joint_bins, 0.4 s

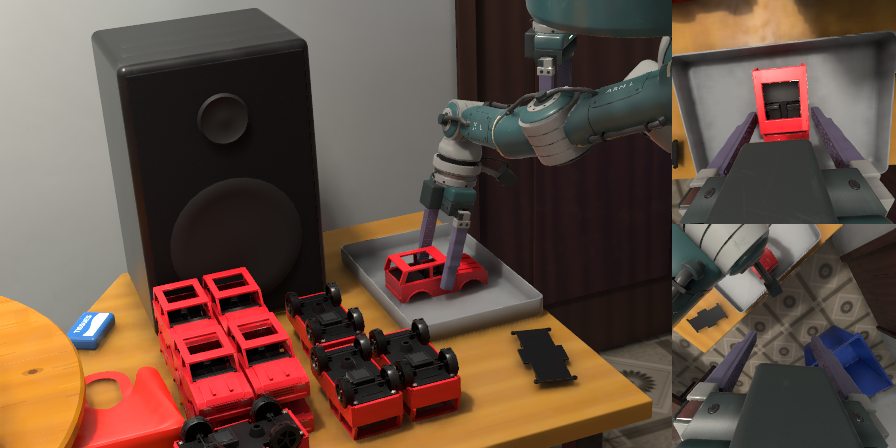R joints 94 18 -79 104 -83 101 -94, 294 -35 239, 0 0 -100, 0 -100 0, 80. L joints 65 -3 -78 42 49 -80 92, 446 65 32, 18 18 -97, 70 -71 0, 80. Torso joints 240. Camera -103 1465 767, 41 -82 -40, -90 -42 -7

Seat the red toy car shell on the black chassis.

128 128 128 128 128 128 128 255 127 127 128 126 127 130 127 242 128
